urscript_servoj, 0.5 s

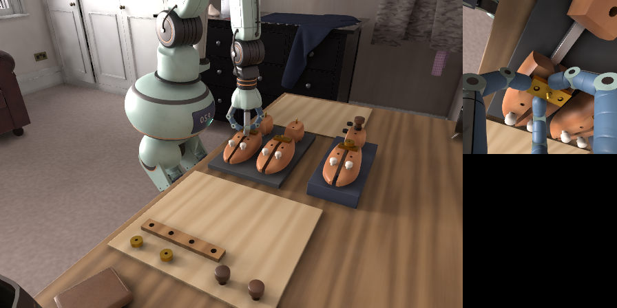R joints 16 22 142 14 9 -29, 271 -83 66, 0 0 -100, 100 0 0, 24, tips 0 -20 132, 18 9 133, -17 9 133. Torso joints 281. Base. Camera 698 -959 538, -42 76 -49, 88 48 0
servoj([0.2722, 0.3924, 2.4765, 0.2402, 0.1515, -0.5049])
rq_move(212)
set_thumb([0.000, -0.020, 0.132])
set_index([0.018, 0.009, 0.133])
set_middle([-0.017, 0.009, 0.133])
set_torso([0.281])
set_base([0.000, 0.000, 0.0000])

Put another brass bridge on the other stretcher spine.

rq_move(194)
set_thumb([0.000, -0.024, 0.132])
set_index([0.022, 0.011, 0.133])
set_middle([-0.022, 0.011, 0.133])
